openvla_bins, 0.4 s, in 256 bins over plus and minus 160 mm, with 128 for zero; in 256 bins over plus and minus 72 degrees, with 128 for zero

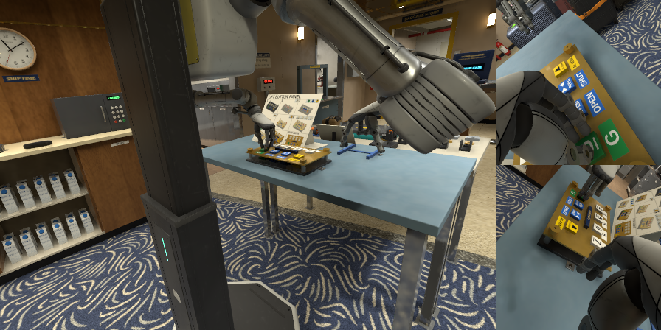R 361 -60 757, 9 94 33, -53 -23 81, 104, tips 9 -10 133, 26 112 135, 7 112 136, -11 44 72. L 75 -87 1070, 8 94 33, -67 -19 71, 11, tips 16 -38 134, 25 -65 135, 7 -65 135, -11 -43 72. Base. Camera 1196, -9 -94 -33

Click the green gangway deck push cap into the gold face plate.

128 128 127 128 128 128 255 128 128 128 128 128 128 128 128 128 128 128 128 109 91 135 128 126 128 51 128 128 128 128 129 129 128 128 128 128 128 128 128 128 128
